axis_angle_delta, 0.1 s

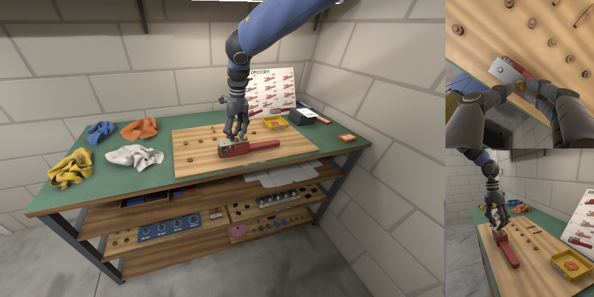R 757 -143 112, 1 -1 -100, 69 -73 1, 22, tips 0 -23 177, 15 22 178, -15 22 178. Camera 142 -14 511, 79 -9 -60, -12 -99 0

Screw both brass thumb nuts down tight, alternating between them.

position: -0.1 -0.2 -0.6; rotation: 0.01 0.00 1.00 20.8; gripper: 1.9; thumb: 0.0 0.3 0.0; index: 0.0 -0.3 0.0; middle: 0.0 -0.3 0.0
